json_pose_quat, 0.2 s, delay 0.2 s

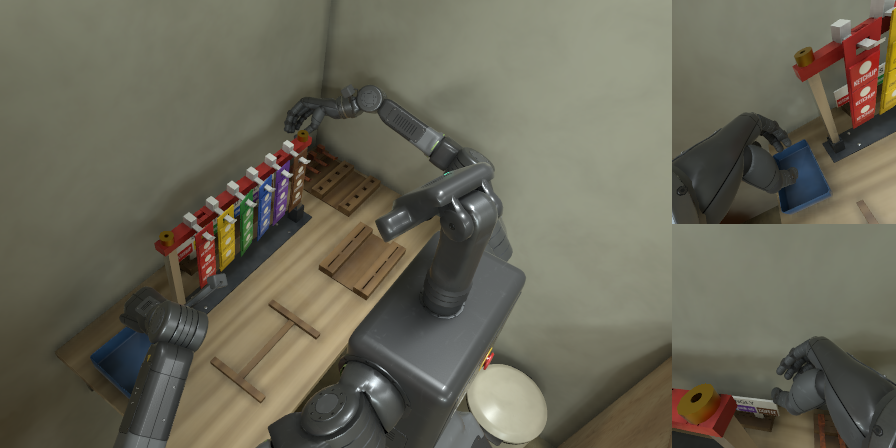R 600 -386 247, 21 69 -69, 98 -15 15, 20, tips 15 29 124, 21 63 125, 4 64 125, -12 64 122, -28 66 109. L 452 200 215, 13 -17 -98, -99 0 -14, 31, tips 15 -23 125, 24 -70 125, 6 -70 125, -10 -40 66, -22 -39 59. Base. Camera -53 493 1127, 32 -59 -74, -80 -58 11
{"right": {"position": [0.600, -0.386, 0.247], "rotation": [0.198, -0.677, -0.622, -0.339], "gripper": 0.020, "thumb": [0.015, 0.029, 0.124], "index": [0.021, 0.063, 0.125], "middle": [0.004, 0.064, 0.125], "ring": [-0.012, 0.064, 0.122], "little": [-0.028, 0.066, 0.109]}, "left": {"position": [0.452, 0.200, 0.215], "rotation": [0.012, 0.698, -0.708, 0.108], "gripper": 0.031, "thumb": [0.015, -0.023, 0.125], "index": [0.024, -0.070, 0.125], "middle": [0.006, -0.070, 0.125], "ring": [-0.010, -0.040, 0.066], "little": [-0.022, -0.039, 0.059]}, "base": [0.000, 0.000, 0.000]}

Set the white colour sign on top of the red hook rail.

{"right": {"position": [0.605, -0.380, 0.229], "rotation": [0.281, -0.664, -0.538, -0.437], "gripper": 0.018, "thumb": [0.015, 0.030, 0.125], "index": [0.021, 0.064, 0.125], "middle": [0.004, 0.063, 0.125], "ring": [-0.012, 0.065, 0.122], "little": [-0.028, 0.067, 0.109]}, "left": {"thumb": [0.015, -0.024, 0.125], "little": [-0.021, -0.039, 0.059]}}
